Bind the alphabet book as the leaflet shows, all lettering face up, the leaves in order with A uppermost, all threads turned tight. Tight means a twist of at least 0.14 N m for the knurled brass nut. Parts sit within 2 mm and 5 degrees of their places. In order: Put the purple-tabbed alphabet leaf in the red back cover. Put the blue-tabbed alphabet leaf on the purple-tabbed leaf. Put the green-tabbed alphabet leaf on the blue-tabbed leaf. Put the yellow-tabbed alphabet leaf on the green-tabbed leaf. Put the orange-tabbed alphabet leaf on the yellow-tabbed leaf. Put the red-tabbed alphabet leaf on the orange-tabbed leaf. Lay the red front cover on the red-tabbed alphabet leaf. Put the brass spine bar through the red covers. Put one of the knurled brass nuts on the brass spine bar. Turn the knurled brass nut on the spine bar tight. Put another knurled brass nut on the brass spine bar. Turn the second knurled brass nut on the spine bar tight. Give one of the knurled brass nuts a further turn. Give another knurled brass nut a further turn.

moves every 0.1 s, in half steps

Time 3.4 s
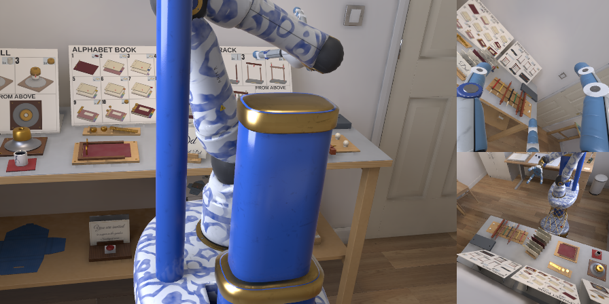C524 R541560548484513598593468519142t500418647i571541647m429541647e482526452

hold
R500498500t500506500i495497500m505497500
R500496500t500512500i490494500m510494500
Ri490494500m510494500
Rt500509499i491495499m509495499
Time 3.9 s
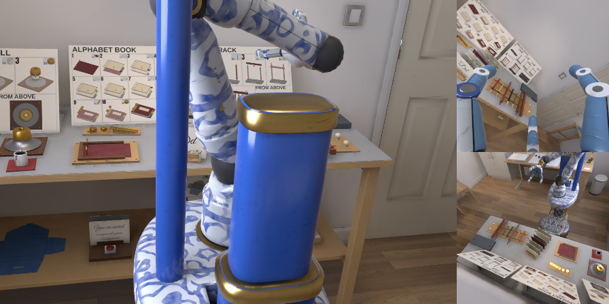C524 R541560548484513598593468519127t500428647i562536647m438536647e482526452

Rt500506500i491495500m509495500
Rt500506500i490495500m510495500
Rt500506500i490494500m510494500
Rt500507500i490494500m510494500
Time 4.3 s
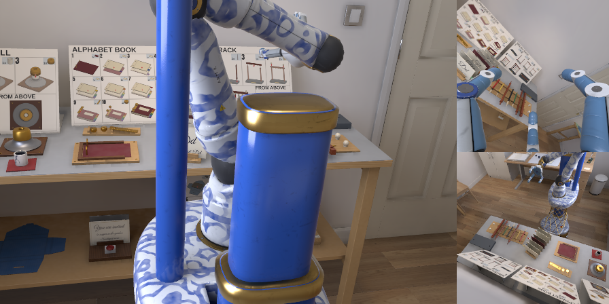C524 R541560548484513598593468519106t500436647i551530647m449530647e482526452

Rt500507500i490494500m510494500
Rt500508500i490494500m510494500
Rt500508500i490494500m510494500 B502498500
Rt500509500i490494500m510494500 B508492500
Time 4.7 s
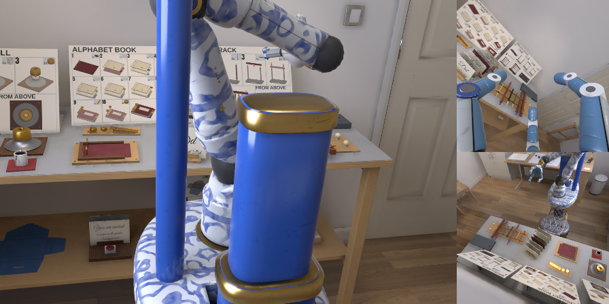C524 R541560548484513598593468519082t500445647i540523647m460523647e482526452

Rt500509500i489494500m511494500 B518484500
Rt500509500i489494500m511494500 B527476500
Rt500512500i489494500m511494500 B534469500
Rt500512500i489494500m511494500 B539464500
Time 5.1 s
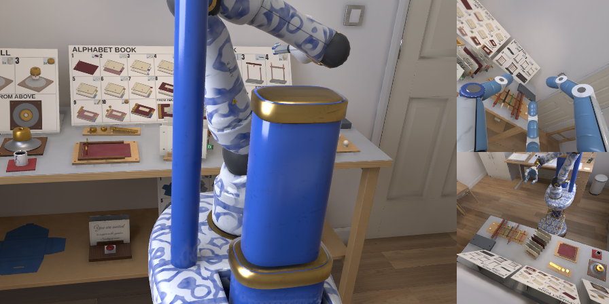C524 R548560561484513598593468519056t500457647i528516647m472516647e489526465

Rt500512500i489494500m511494500 B544460500
Rt500512500i493496500m507496500 B547457500
Rt500512500i495497500m505497500 B547457500
Rt500512500i496498500m504498500 B545458501
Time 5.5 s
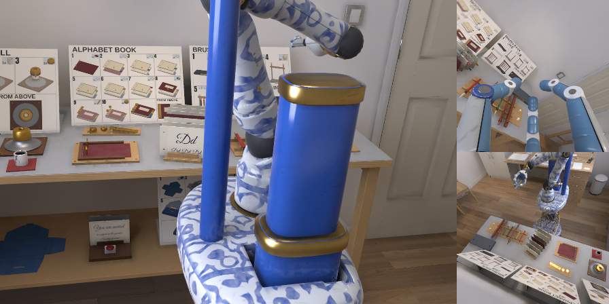C524 R561560584484513598593468519031t500472647i518511647m482511647e502526488

Rt500502499i495497498m505497498 B541462501
Rt500509496i486491493m514491493 B536467500
Rt500504500i500499500m500499500 B529474500
Rt500506498i495497497m505497497 B520482500
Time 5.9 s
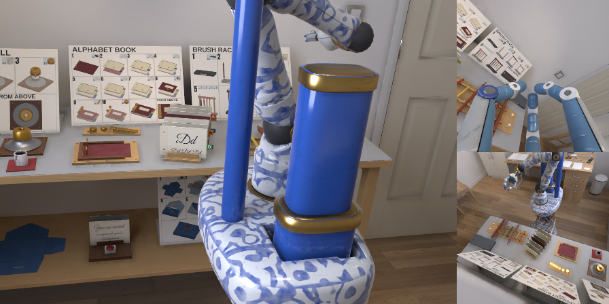C524 R570560601484514598593468520013t500479645i510506644m490506644e512526506

Rt500510496i490494494m510494494 B511490500
Rt500500501i504503502m496503502
hold
hold
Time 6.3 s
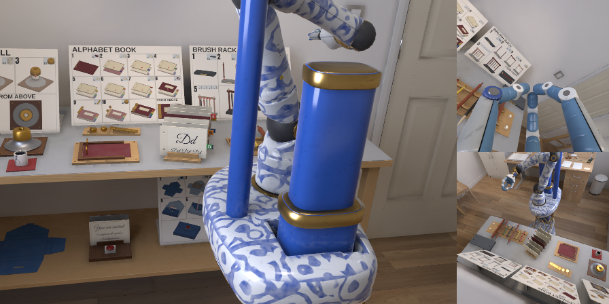C524 R573560606484513598593468520011t500484645i511506645m489506645e514526509

Ri505503502m495503502
hold
hold
R495512510494494501500
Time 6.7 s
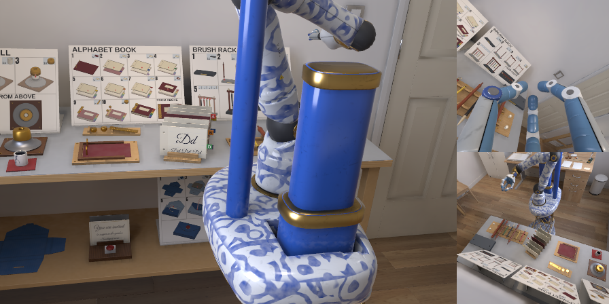C524 R573560606484514598593468520020t500482646i515509647m485509647e514526509

R487528522487488501500
R481548535478480502500
R472562543472472503500
R464576549468466505500
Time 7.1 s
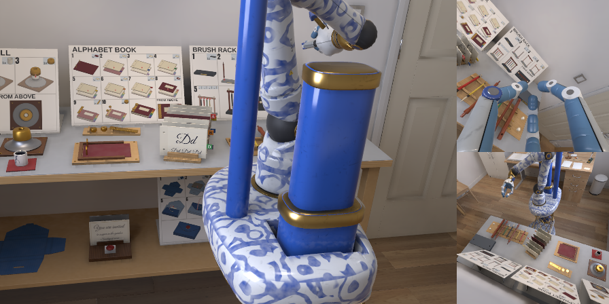C524 R567572614467530590588475541020t500482646i516509647m484509647e524522514

R455584550465462504500
R448586545465458504500
R444586538466456506500
R440584532472454508500
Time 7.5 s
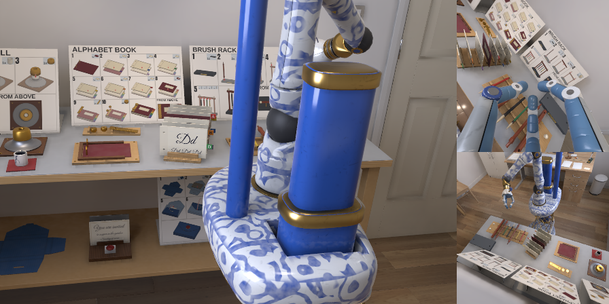C524 R555591622440547565571492570020t500482646i516509647m484509647e544519527

R435584527475454508500
R429582522478452511500
R426582516484452512500
R427584511490454518500e585550598
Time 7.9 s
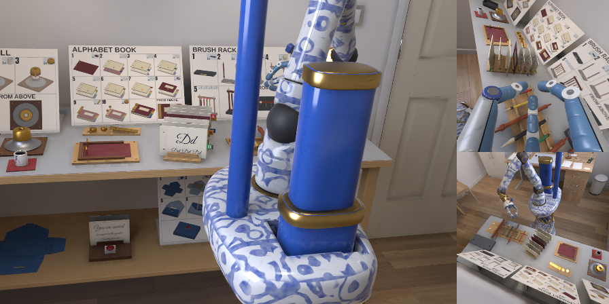C524 R539609626418547533541508591020t500482646i516509647m484509647e563524547

R428586504497458525500
R435590497504466535500
R438594493510474540500
R431590495517476544500
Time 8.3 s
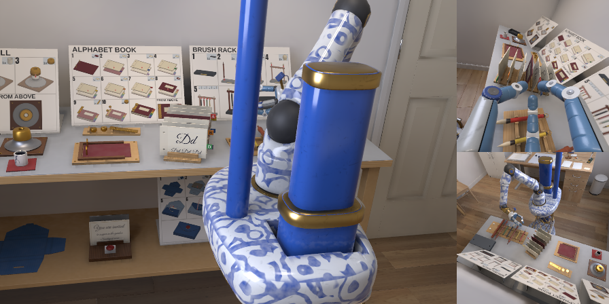C524 R526626625405526514518512598020t500482646i516509647m484509647e582542570

R424582497519476540500
R424570497513484525500
R431558497504492511500
R448540499
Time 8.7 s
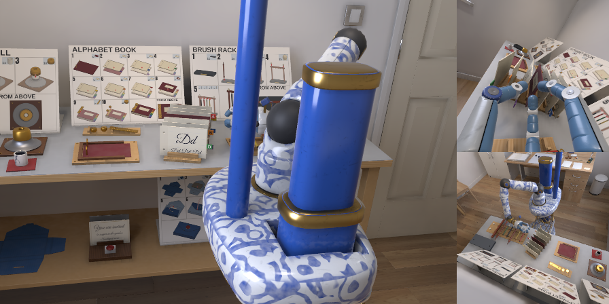C524 R508642625400504502503505600020t500482646i516509647m484509647e588566587

R468526501
R486512499
R493506500
hold
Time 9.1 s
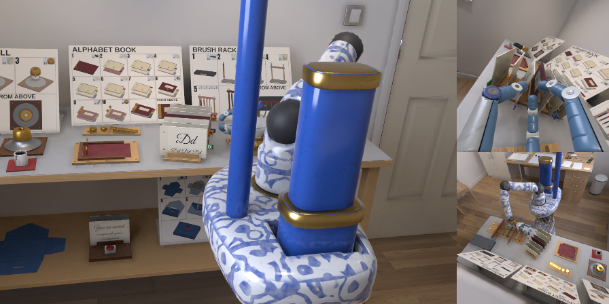C524 R505644625400505503503505600020t500482646i516509647m484509647e587569590

hold
hold
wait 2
R485500498503502501500
R467502496t500502500i498499500m502499500
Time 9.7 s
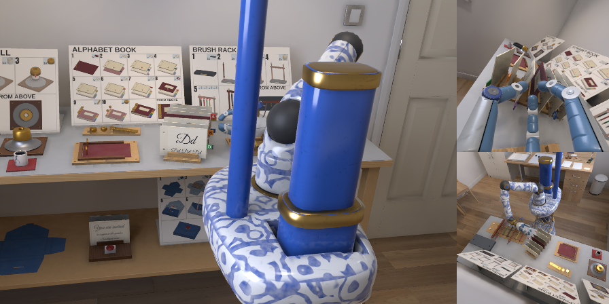C524 R504644625400505504504504600020t500482646i516509647m484509647e586569590

R454504497503502501500t500505500i496497500m504498500
R452504498503502501500
R460502499t500505500i495497500m505497500
R468502501t500505500i495498500m505497500
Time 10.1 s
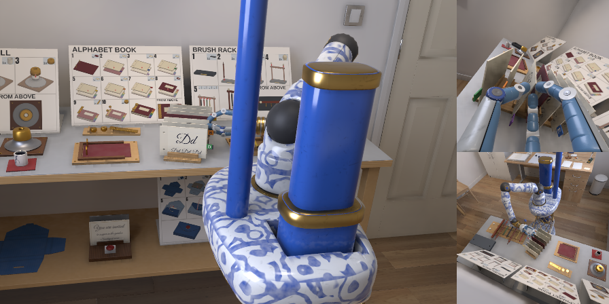C524 R495645624400504505505503600012t500486646i512507647m488507647e584571592

R482500501t500505500i495498500
Rt500505500i495497500m505497500
Rt500499500i495497500m501499500
Rt500505498i494496497m506496497
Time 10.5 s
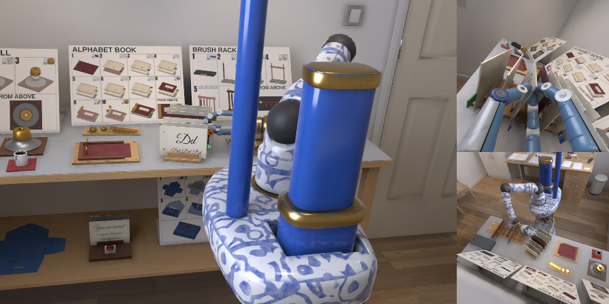C524 R492645625400504505505503600004t500489648i508505648m492505648e583572593

R500500500t500514492i484490488m516490488
Rt500524486i476485479m525485479
Rt500525483i474483476m527483476
R503500498m527484477
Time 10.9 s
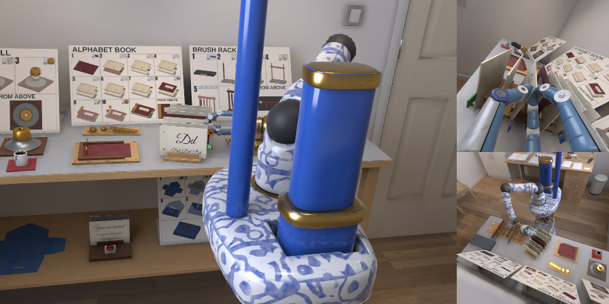C524 R492645625400504505505503600000t500492646i505504646m494504645e583572593

R520494498501500497500
R537486499500500493500t500523485
R544472499500500481500
R541458499499500468500
